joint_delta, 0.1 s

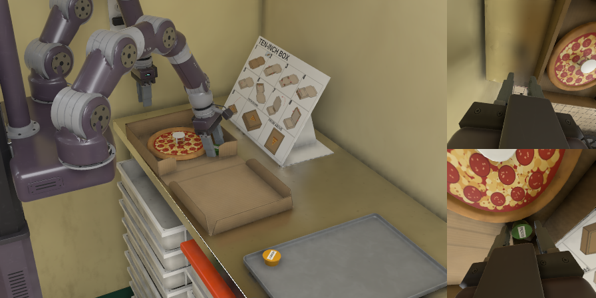R joints -34 49 31 65 -22 28 -77, 499 58 914, 23 -6 -97, 76 64 13, 54. L joints 24 37 1 125 1 17 -22, 365 327 990, 0 -1 -100, 6 -100 1, 33. Torso joints 810. Base. Camera -143 -1357 1788, 37 79 -49, 90 -43 0

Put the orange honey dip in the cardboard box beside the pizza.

R500487497508505507495500 B500500500
